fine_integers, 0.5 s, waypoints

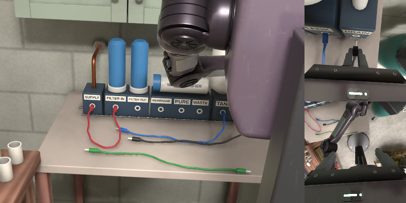R 373 43 588, 0 0 -100, 0 -100 0, 110. L 609 -8 53, 42 5 -91, 11 -99 0, 13. Base. Camera -613 203 686, 89 10 -44, 14 -99 4
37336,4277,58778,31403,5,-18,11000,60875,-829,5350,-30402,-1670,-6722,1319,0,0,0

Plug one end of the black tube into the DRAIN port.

37392,4339,58762,31408,5,-7,11000,61665,-648,5297,-30410,-1637,-6712,14,-7,-4,3
